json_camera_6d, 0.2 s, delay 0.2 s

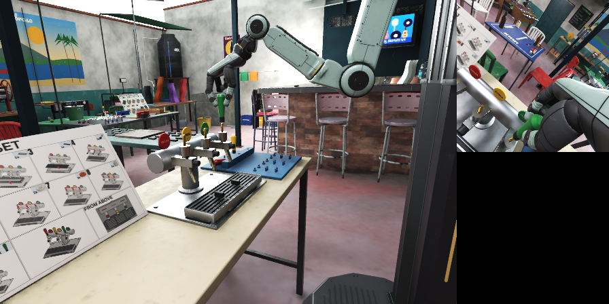R -24 -175 921, 2 97 26, -93 -8 35, 16, tips 20 38 148, 31 73 150, 8 75 149, -13 51 67. Base. Camera 1149, -4 -97 -25
{"arm": {"position": [-0.024, -0.175, 0.921], "rotation": [-0.357, 0.245, -0.901, -0.934, -0.076, 0.349], "gripper": 0.016, "thumb": [0.020, 0.038, 0.148], "index": [0.031, 0.073, 0.150], "middle": [0.008, 0.075, 0.149], "ring": [-0.013, 0.051, 0.067]}, "base": [0.000, 0.000, 0.000]}

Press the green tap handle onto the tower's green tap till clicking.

{"arm": {"position": [-0.024, -0.170, 0.922], "rotation": [-0.357, 0.245, -0.901, -0.934, -0.076, 0.349], "gripper": 0.002, "thumb": [0.022, 0.059, 0.141], "index": [0.030, 0.064, 0.147], "middle": [0.008, 0.064, 0.145], "ring": [-0.013, 0.051, 0.067]}, "base": [0.000, 0.000, 0.000]}
